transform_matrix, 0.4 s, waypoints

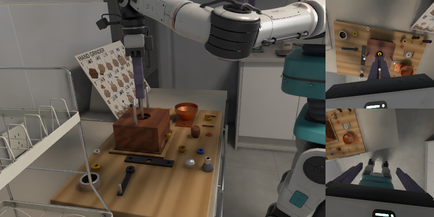R 305 7 347, 0 0 -100, 0 -100 0, 128. L 429 482 182, 0 0 -100, 62 -79 0, 7. Base. Camera -36 998 415, 56 -74 -38, -81 -58 -5
right matrix: 1.000 0.000 0.000 0.305 0.000 -1.000 0.000 0.007 0.000 0.000 -1.000 0.347; gripper: 0.128
left matrix: 0.786 0.618 -0.004 0.429 0.618 -0.786 0.000 0.482 -0.003 -0.003 -1.000 0.182; gripper: 0.007
base: 0.000 0.000 0.000

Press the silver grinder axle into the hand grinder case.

left matrix: 0.786 0.618 -0.003 0.429 0.618 -0.786 0.000 0.482 -0.002 -0.002 -1.000 0.168; gripper: 0.000
